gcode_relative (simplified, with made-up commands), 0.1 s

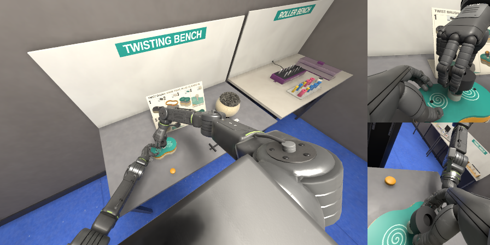R 500 -117 107, 0 1 -100, -47 88 0, 54, tips 13 5 104, 20 73 106, 6 72 106, -8 34 55, -18 33 50. L 501 -65 67, 9 -71 -70, -99 -3 -10, 41, tips 14 -12 104, 20 -67 105, 5 -66 105, -8 -34 56, -17 -33 50. Base. Head -31 52. Camera 115 -39 790, 53 -32 -79, -52 -85 0

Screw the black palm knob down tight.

T1 G91 G1 X0.4 Y-1.3 Z-0.1 A0.0 B0.0 C-1.0 S44.3
T2 G91 G1 X0.0 Y0.0 Z0.0 A0.0 B0.0 C0.0 S26.6
